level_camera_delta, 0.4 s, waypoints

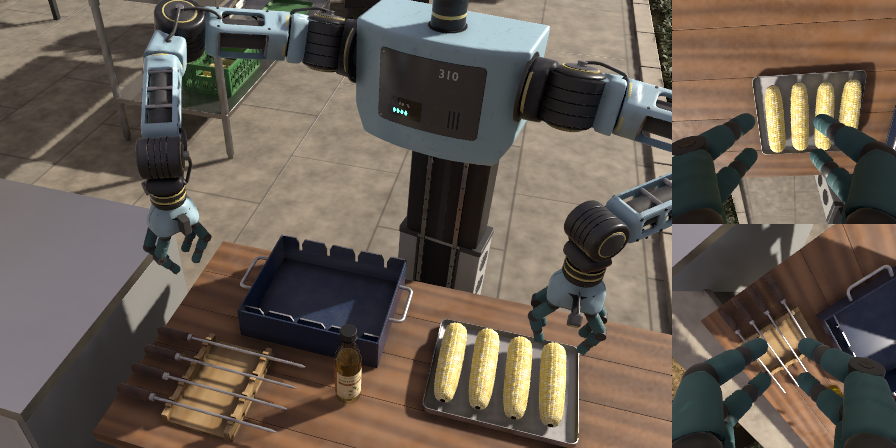R -289 779 855, -3 100 4, 76 0 65, 26, tips 19 -22 130, 19 20 130, -19 20 130, -19 -20 130. L 369 810 696, 0 100 -1, -94 0 35, 51, tips 19 34 131, 19 -34 131, -19 -34 131, -19 34 131. Base. Camera 1068, 0 64 77, 100 1 0

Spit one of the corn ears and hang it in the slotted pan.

R441670540500441502505t500498501i500503501m500503501r500497501 L547643566500493500501t500500500i500501500m500501500r500500500 B500500500
